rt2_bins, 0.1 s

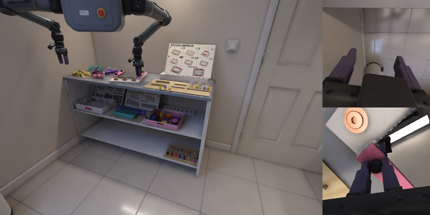R 333 -195 884, 0 0 -100, 65 76 0, 25. L 301 450 992, 0 0 -100, -53 -85 0, 76. Base. Camera -1108 -375 1239, 90 -2 -44, -2 -100 1

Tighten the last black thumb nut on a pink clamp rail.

0 128 128 128 128 128 93 255 128 128 128 128 128 128 48 128 128 128
